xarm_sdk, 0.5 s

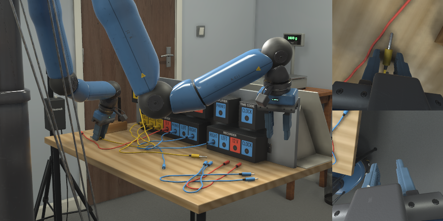R 464 -459 212, 23 12 -97, 48 -88 0, 34. L 408 490 16, -13 32 -94, 93 38 0, 29. Base. Camera -463 -1266 500, 56 81 -19, 82 -57 0
right.set_servo_cartesian([463.6, -458.6, 211.8, 179.9, -14.9, 28.5])
right.set_gripper_position(306)
left.set_servo_cartesian([407.6, 489.8, 16.1, 179.9, -20.3, 112.3])
left.set_gripper_position(266)
base.move(0.0, 0.0, 0.0)

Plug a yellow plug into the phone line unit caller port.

right.set_servo_cartesian([463.6, -458.5, 211.7, 179.8, -14.9, 28.4])
left.set_servo_cartesian([407.7, 489.8, 15.9, 179.7, -20.1, 111.9])
left.set_gripper_position(21)
